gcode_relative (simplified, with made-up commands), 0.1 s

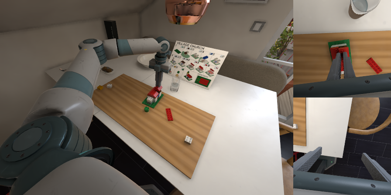R 420 -310 331, 0 0 -100, 0 -100 0, 128. L 649 370 118, 0 0 -100, 12 -99 0, 8. Base. Head 38 43. Camera 119 51 576, 57 45 -69, 62 -78 0

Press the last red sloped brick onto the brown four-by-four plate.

T2 G91 G1 X-0.3 Y0.7 Z-4.5 A0.0 B0.0 C0.0 S0.4
